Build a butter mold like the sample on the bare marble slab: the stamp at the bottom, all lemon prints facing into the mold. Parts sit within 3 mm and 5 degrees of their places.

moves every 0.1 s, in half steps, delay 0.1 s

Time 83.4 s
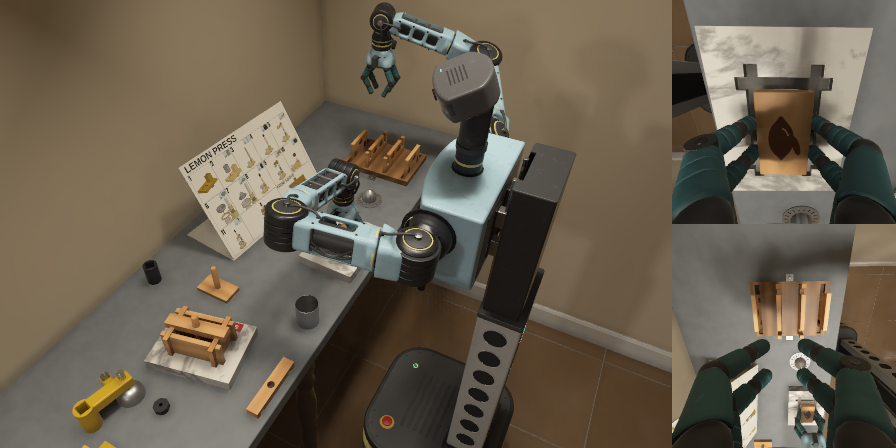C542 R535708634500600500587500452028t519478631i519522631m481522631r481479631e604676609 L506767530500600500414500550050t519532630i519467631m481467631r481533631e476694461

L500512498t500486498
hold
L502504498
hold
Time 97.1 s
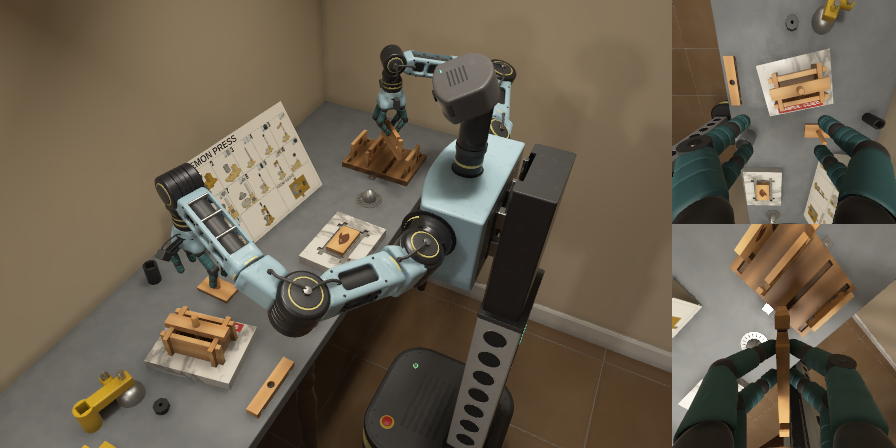C542 R541728607501600499594499533005t519488630i519510630m481510631r481488630e616690610 L432709445500600500413500549070t519543631i519457631m481457631r481543631e487685401

R465498395498424500500
R467500395498424500500
R465500395496424498500
R465500395496424498500
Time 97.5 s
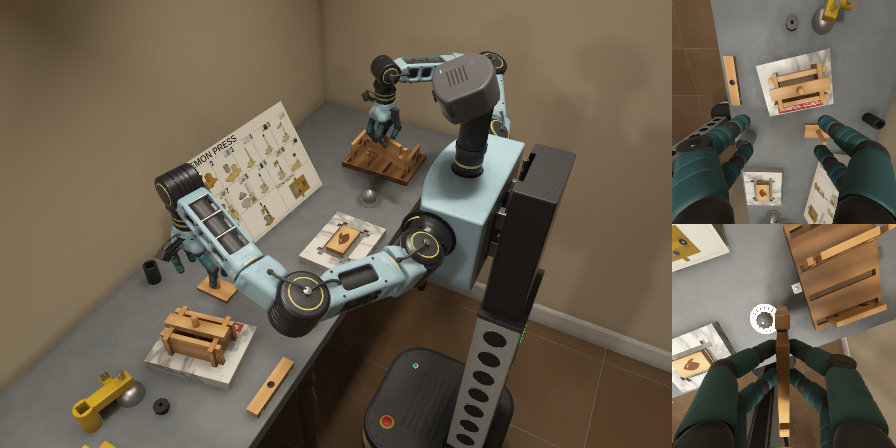C542 R535728589502600500570498572005t519488630i519510630m481510631r481488630e606683611 L432709445500600500413500549070t519543631i519457631m481457631r481543631e487685401

R465500395496424498500t500520490r500531480
R465500395498424498500
R467500393498424498500e414462487
R465500395498424500500e409462479
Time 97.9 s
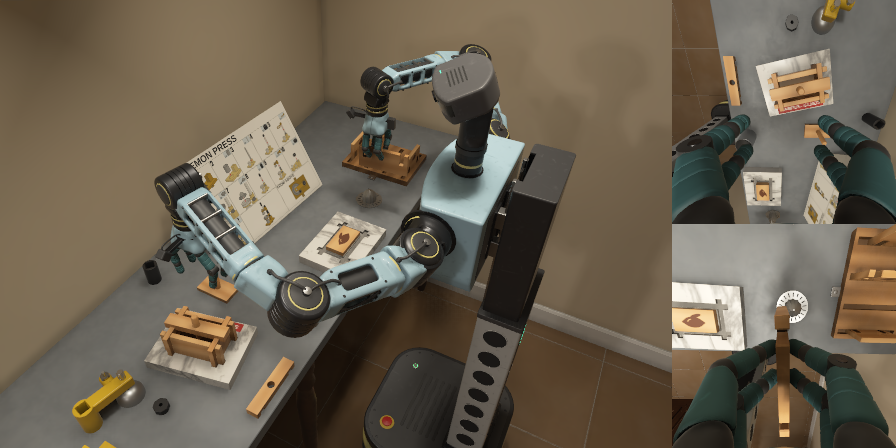C542 R529728572504600501535498594005t519488630i519510630m481510631r481488630e593677610 L432709445500600500413500549070t519543631i519457631m481457631r481543631e487685400

R465500395498424500500
R465500395498424500500
R465500395498424498500
R465500395498424498500
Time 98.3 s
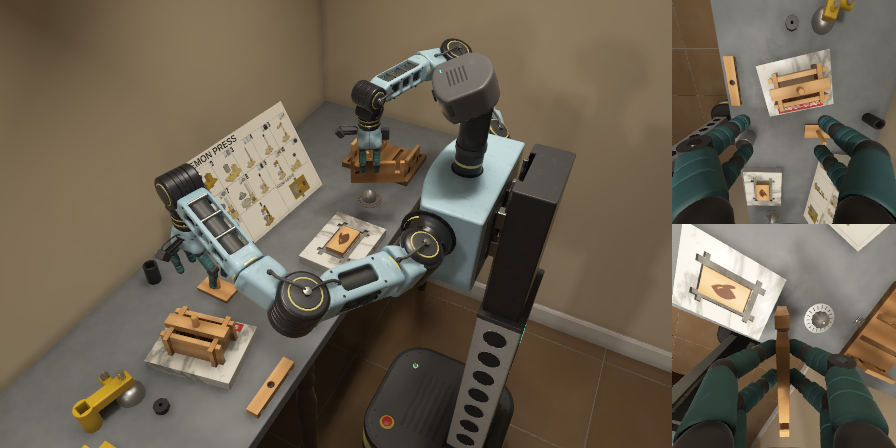C542 R524728558504600502499498600005t519488630i519510630m481510631r481488630e583673606 L432709444500600500413500549070t519543631i519457631m481457631r481543631e487685400

R467500395498424498500e404482452
R467500395498424500500e408486445
R467502395498424500500e409490439 L504498500
R467508397498424500500e411498437
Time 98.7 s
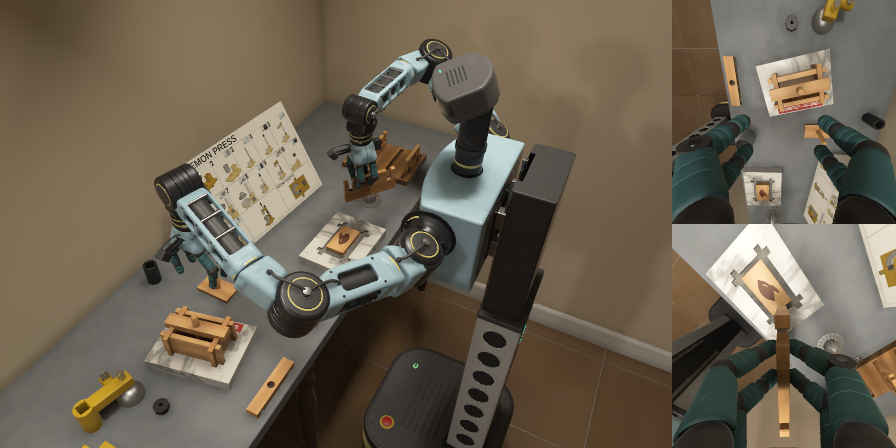C542 R517728539504600504454498589005t519488630i519510630m481510631r481488630e563669597 L432709444500600500413500549070t519543631i519457631m481457631r481543631e487685400

R468520401498424500500e415506434
R471544411500426500500
R476568424500432500500
R484588447500448500500
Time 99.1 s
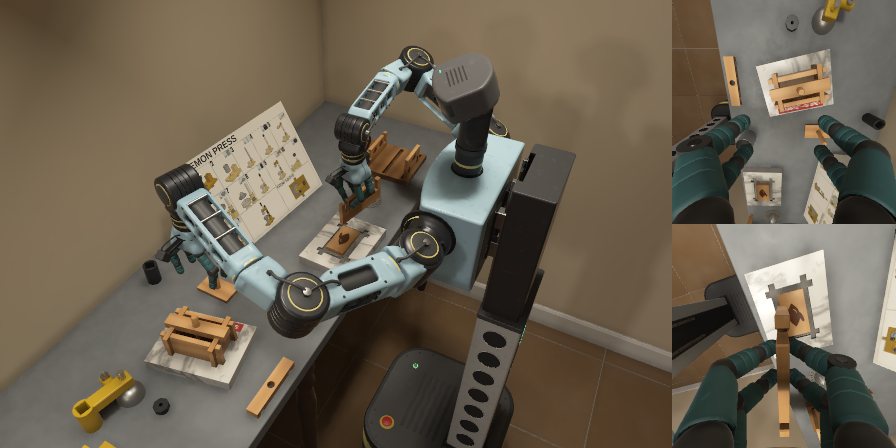C542 R512733525503600506423498563005t519488630i519510630m481510631r481488630e550671587 L432709444500600500413500549070t519543631i519457631m481457631r481543631e487685400

R493596469498466500500
R499588488498482502500
R502574496
R504556500t500519491m500469479
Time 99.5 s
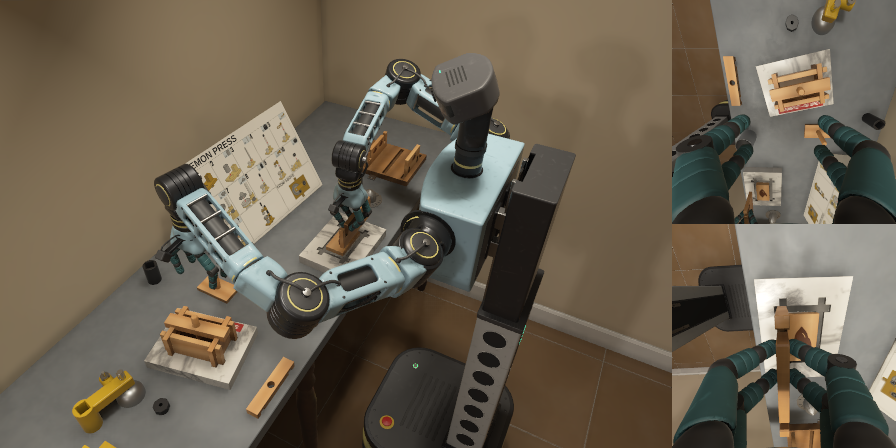C542 R511748521502600506414499551005t519488630i519510630m481510631r481488630e545678584 L432709444500600500413500549070t519543631i519457631m481457631r481543631e487685400

R504542500
R502526500
hold
R502504502
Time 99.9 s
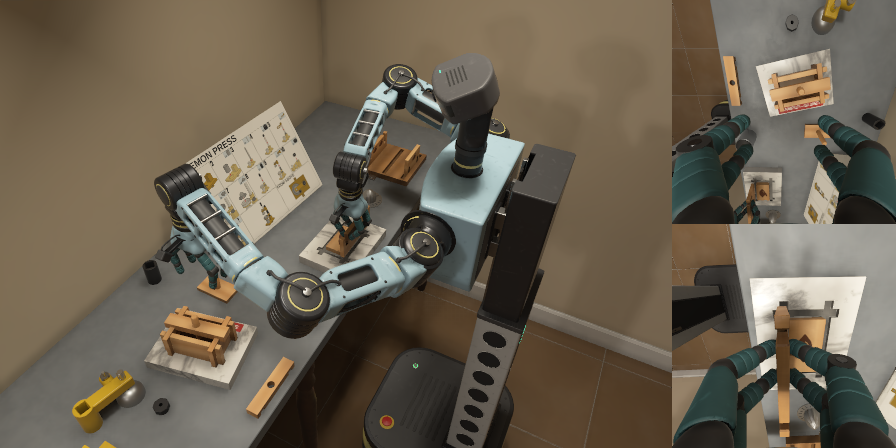C542 R511753521502600506414498551005t519488630i519510630m481510631r481488630e544680584 L432709444500600500413500549070t519543631i519457631m481457631r481543631e487685400

hold
hold
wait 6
R502500504
R502504504
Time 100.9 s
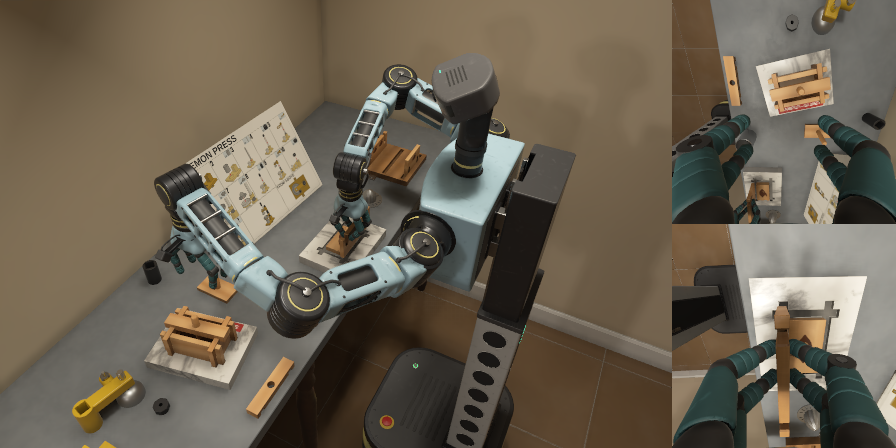C542 R511753521502600506414498551005t519488630i519510630m481510631r481488630e544680584 L432709444500600500413500549070t519543631i519457631m481457631r481543631e487685400

R502508504
R502510502
R502512502
R502512500
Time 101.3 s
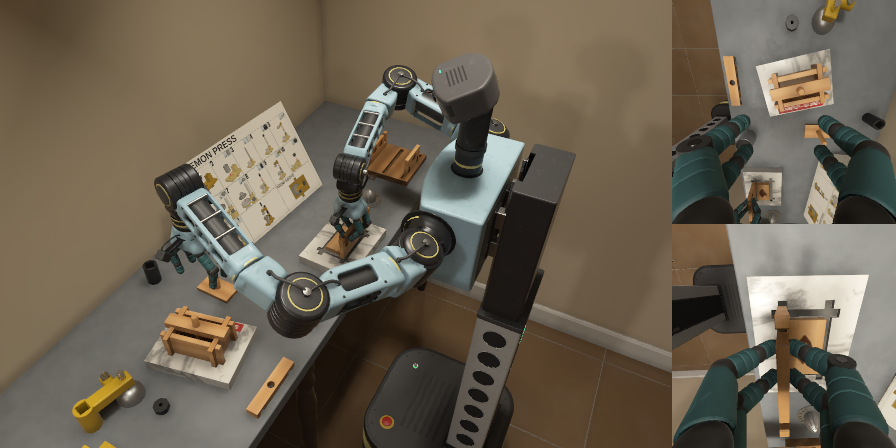C542 R511755521502600506414498551005t519488630i519510630m481510631r481488630e544681584 L432709444500600500413500549070t519543631i519457631m481457631r481543631e487685400

R502514500
R502514500
R502514502
R502514502
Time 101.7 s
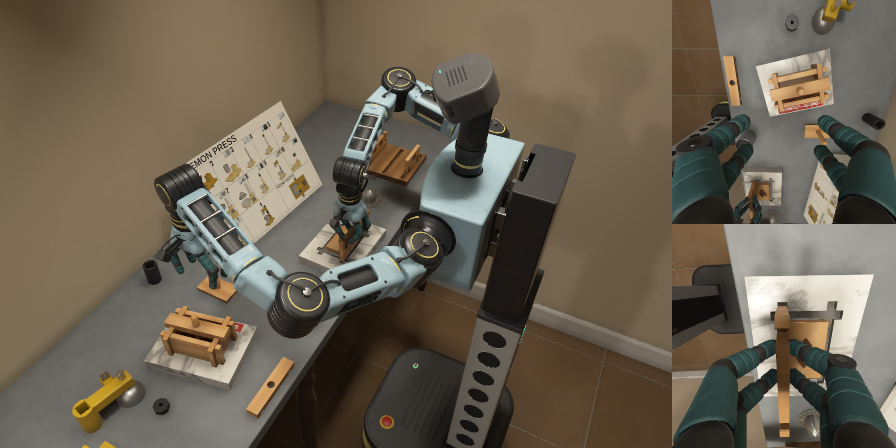C542 R511757521502600506414498551005t519488630i519510630m481510631r481488630e544682584 L432709444500600500413500549070t519543631i519457631m481457631r481543631e487685400

R502512500
R502510498
R500508496
R500506496
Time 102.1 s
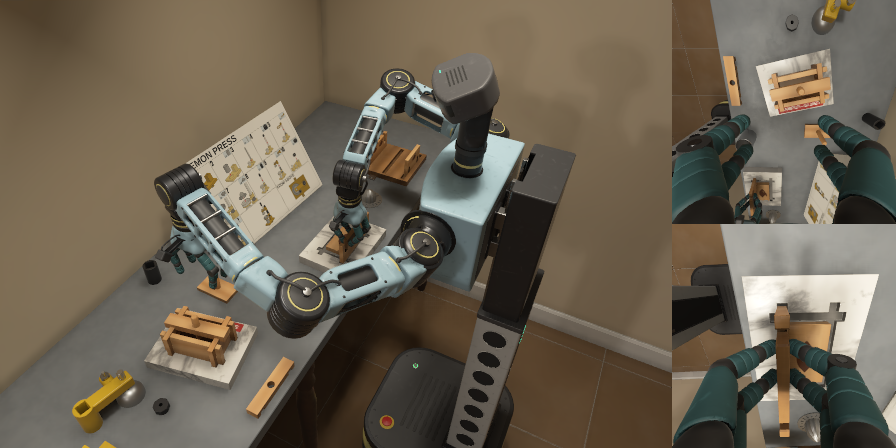C542 R510759521502600506414498551005t519488630i519510630m481510631r481488630e543683583 L432709444500600500413500549070t519543631i519457631m481457631r481543631e487685400

R500506498498500502500
R502506500494500505500
R504506504492500505500
R507508505492500505500r500532479
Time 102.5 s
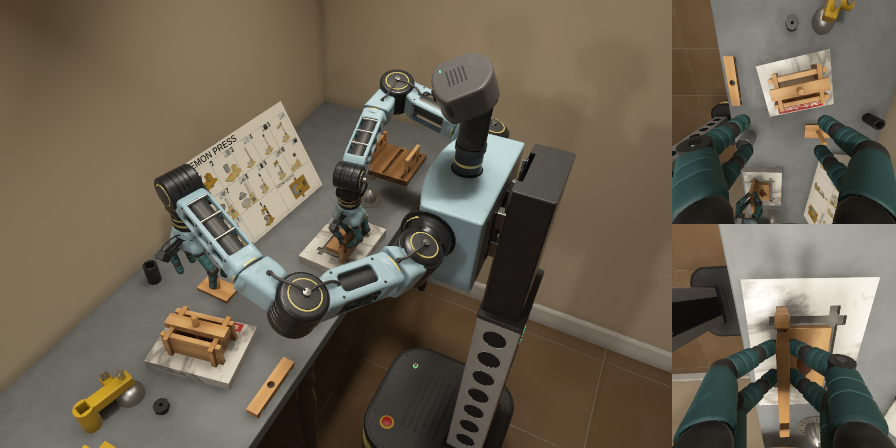C542 R510760521500600504414498551005t519488630i519510630m481510631r481488630e544684584 L432709444500600500413500549070t519543631i519457631m481457631r481543631e487685400

R507508505494500503500
hold
hold
hold
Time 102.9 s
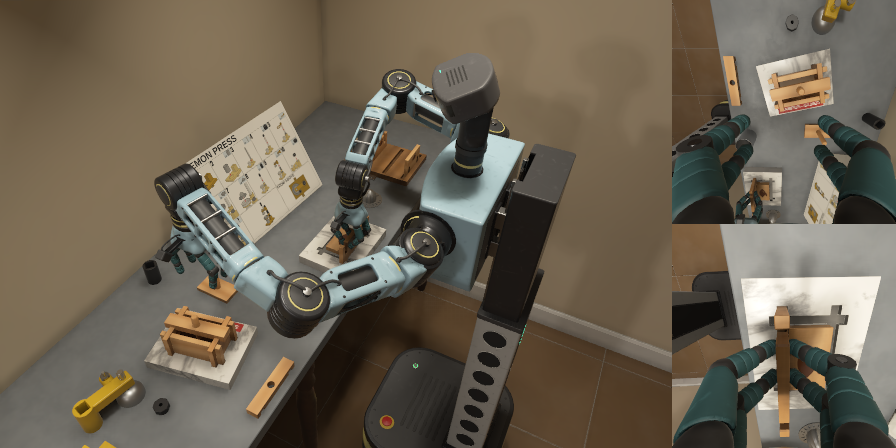C542 R511761521499600502414498551005t519488630i519510630m481510631r481488630e545685586 L432709444500600500413500549070t519543631i519457631m481457631r481543631e487685400

hold
hold
R502498502
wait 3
R502500500t500511496i500481490m500480489r500521489
R504502502t500502500i500497499m500496499r500504499
Rt500498500i500502500m500502500r500498500
Rt500496500i500504500m500504500r500496500
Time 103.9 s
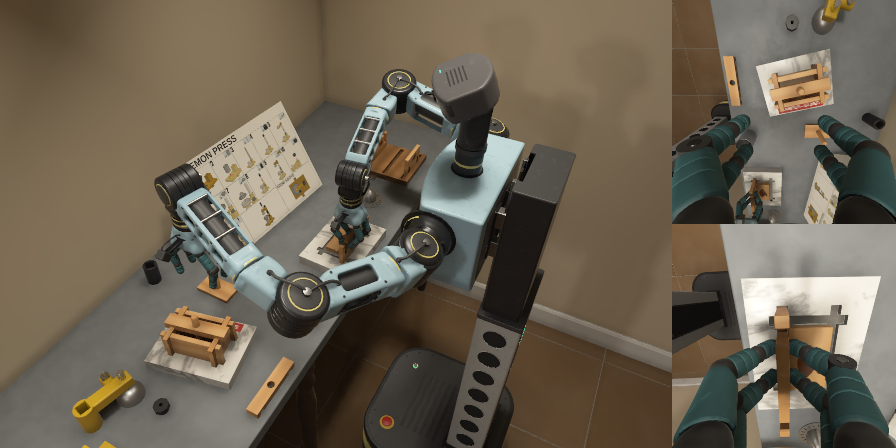C542 R511761521499600502414498551009t519487630i519511631m481512631r481487631e545685586 L432709444500600500413500549070t519543631i519457631m481457631r481543631e487685400

Rt500492500i500510500m500510500r500492500
Rt500491500i500511500m500511500r500491500
R502500500t500495500i500508500m500508500r500494500
Rt500498501m500503500
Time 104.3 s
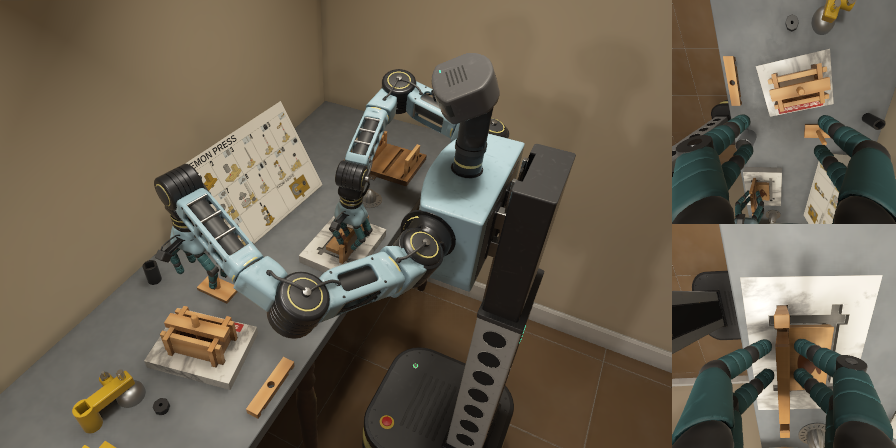C542 R511762521499600502414498551027t519478630i519521631m481521631r481479631e545685586 L432709444500600500413500549070t519543631i519457631m481457631r481543631e487685400

hold
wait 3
R502492502
R502478502
R502452504500502500500
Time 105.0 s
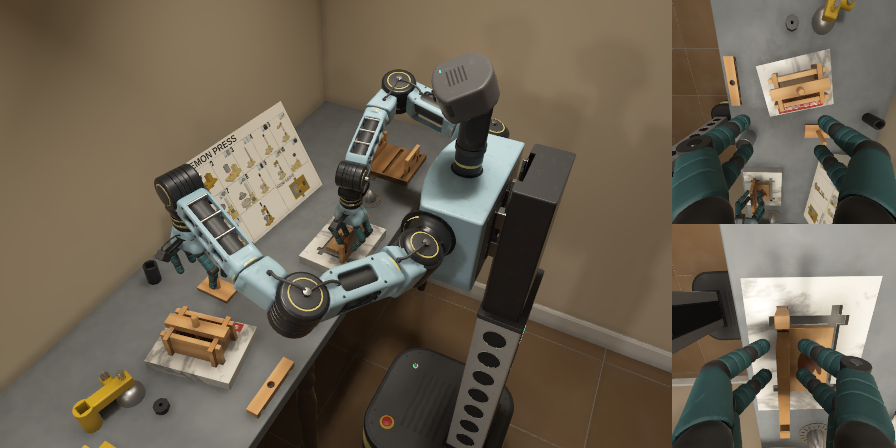C542 R511761521499600502414498551028t519478631i519522631m481522631r481478631e545684586 L432709444500600500413500549070t519543631i519457631m481457631r481543631e487685400

R505416506500508500500
R508390519500522500500
R512388543500544500500
R517406571500566500500
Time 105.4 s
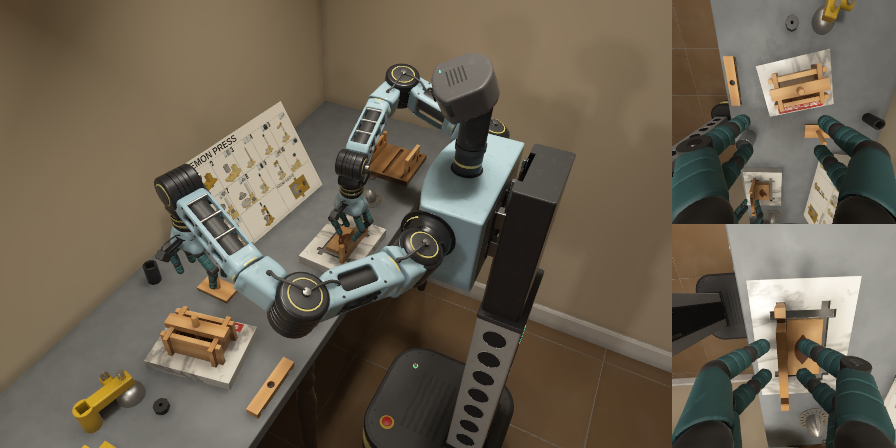C542 R511748523499600502417498556028t519478631i519522631m481522631r481478631e549678589 L432709444500600500413500549070t519543631i519457631m481457631r481543631e487685400

R524438594500580500500r500500501
R527466610500586500500e587484561
R528486618500586498500e591494561
R528494620500586498500
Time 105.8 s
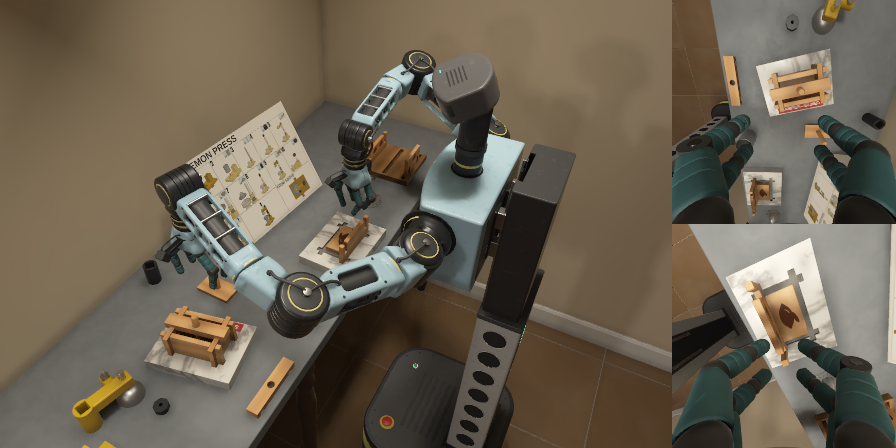C542 R514739537499600501447498585028t519478631i519522631m481522631r481478631e562675599 L432709444500600500413500549070t519543631i519457631m481457631r481543631e487685400

R528498620500586498500
R529500622500588498500
R531502621500588500500
R531502621502588500500
